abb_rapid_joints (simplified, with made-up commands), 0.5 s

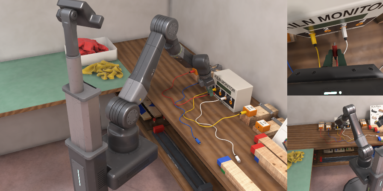R joints -3 50 80 -19 35 48, 683 -75 898, 29 -17 -94, -52 -86 0, 14. Torso joints 465. Base. Camera -846 -958 1944, 63 57 -52, 67 -74 0
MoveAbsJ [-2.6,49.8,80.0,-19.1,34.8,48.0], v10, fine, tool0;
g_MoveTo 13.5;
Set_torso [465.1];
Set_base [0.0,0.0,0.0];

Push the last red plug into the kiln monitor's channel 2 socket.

MoveAbsJ [-1.9,54.0,74.2,-15.1,34.6,37.2], v80, fine, tool0;
g_MoveTo 0.0;
Set_base [-0.1,0.0,0.0];
